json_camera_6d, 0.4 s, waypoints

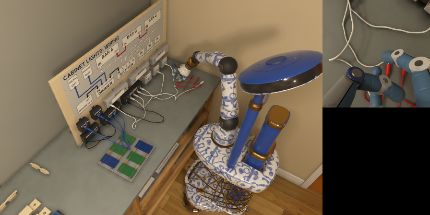R 100 -201 1799, -52 48 70, 38 -61 70, 26, tips 0 29 102, 15 9 146, -15 9 147. Base. Camera 1360, 0 -65 -76
{"arm": {"position": [0.100, -0.201, 1.799], "rotation": [-0.760, -0.637, -0.134, 0.385, -0.605, 0.697], "gripper": 0.026, "thumb": [0.000, 0.029, 0.102], "index": [0.015, 0.009, 0.146], "middle": [-0.015, 0.009, 0.147]}, "base": [0.000, 0.000, 0.000]}

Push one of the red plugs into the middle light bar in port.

{"arm": {"position": [0.122, -0.208, 1.817], "rotation": [-0.356, -0.875, 0.328, 0.758, -0.065, 0.649], "gripper": 0.026, "thumb": [0.000, 0.029, 0.102], "index": [0.014, 0.009, 0.146], "middle": [-0.015, 0.009, 0.147]}, "base": [0.000, 0.000, 0.000]}
